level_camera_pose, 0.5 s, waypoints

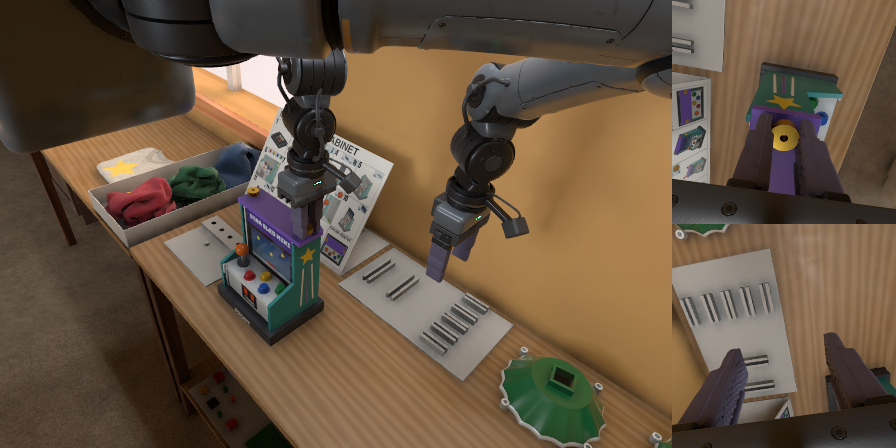R 218 467 529, 0 100 0, -71 0 -70, 68. L -27 477 621, 0 100 0, -72 0 -69, 22. Base. Camera 728, 3 60 80, 100 -6 0
R554617382500600500429500430068 L493619405500600500428500431022 B500500500

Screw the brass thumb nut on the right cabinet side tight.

R555616382500600501428500430068 L493619405500600500407500537017
